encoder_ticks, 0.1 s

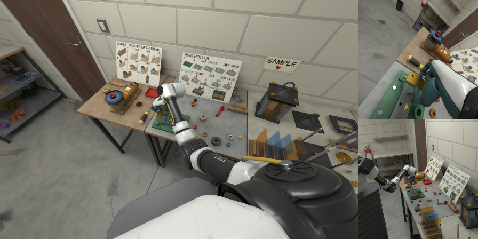R joints 34 -4 77 22 -85 -44, 582 -116 100, -1 0 -100, 66 75 -1, 16, tips 18 25 107, 17 67 108, 6 45 63, -10 43 55, -22 42 51. Torso joints 456. Base. Head -22 52. Camera 62 -30 701, 57 -23 -79, -38 -93 0
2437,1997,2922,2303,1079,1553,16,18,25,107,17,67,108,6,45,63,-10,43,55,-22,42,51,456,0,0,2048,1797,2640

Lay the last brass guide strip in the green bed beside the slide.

2448,1984,2821,2298,1165,1513,1,18,34,103,19,55,103,6,45,63,-10,44,55,-22,42,51,456,0,0,2048,1797,2640
